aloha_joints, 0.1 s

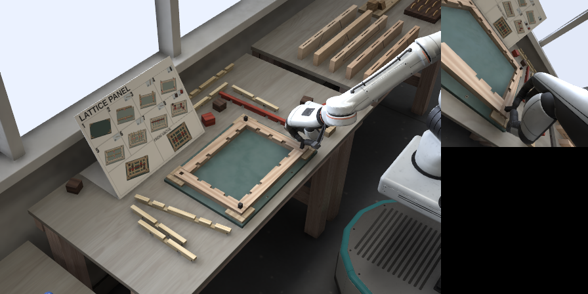R joints -57 3 120 -70 72 60, 432 291 38, 4 -32 -95, 100 -3 5, 0, tips 24 51 154, 26 79 157, 9 64 89, -15 61 79, -31 59 72. Torso joints 324. Base. Camera -255 1600 1318, 47 -58 -67, -78 -62 0
[-0.999, 0.046, 2.091, -1.230, 1.250, 1.055, 0.00, 0.024, 0.051, 0.154, 0.026, 0.079, 0.157, 0.009, 0.064, 0.089, -0.015, 0.061, 0.079, -0.031, 0.059, 0.072, 0.324, 0.000, 0.000, 0.000]

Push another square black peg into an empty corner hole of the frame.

[-1.027, 0.119, 2.028, -1.277, 1.360, 0.985, 0.00, 0.025, 0.055, 0.152, 0.026, 0.074, 0.154, 0.009, 0.064, 0.089, -0.015, 0.061, 0.079, -0.030, 0.058, 0.073, 0.324, 0.000, 0.000, 0.000]
